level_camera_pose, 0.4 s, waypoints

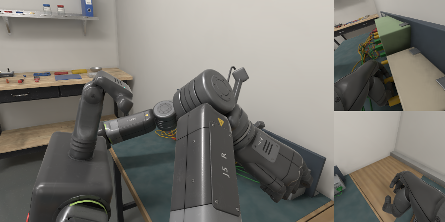R 204 259 329, 28 88 39, 80 0 -59, 13, tips 17 27 106, 18 67 108, 6 44 75, -10 40 67, -21 39 60. L 296 508 791, 32 93 19, 51 0 -86, 1, tips 17 -36 105, 18 -58 108, 6 -45 63, -10 -43 56, -22 -41 51. Base. Camera 531, 1 35 94, 100 -2 0
R551565332528588539580500441013t500500500i500500500m500500500r500500500l500500500 L574627448532593519551500414001t500500500i500500500m500500500r500500500l500500500 B500500500

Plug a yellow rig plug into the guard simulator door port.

R551565332528588538580500440014t501500501i499500500m500500499 L577628448532593519551500414000t504478486i505524483l501500500
